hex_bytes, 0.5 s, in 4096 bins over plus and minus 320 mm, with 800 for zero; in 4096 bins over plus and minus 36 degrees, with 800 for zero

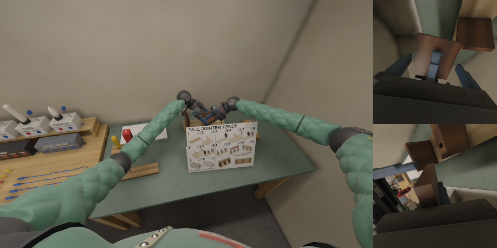R 138 690 669, -71 70 4, 70 71 -4, 18. L 131 659 670, 70 71 -4, 6 0 100, 110. Base. Camera 859, 0 74 67, 100 0 0

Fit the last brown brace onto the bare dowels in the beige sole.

94A8EF6F53A879069CFFA96A7055AA80080080000C800800803
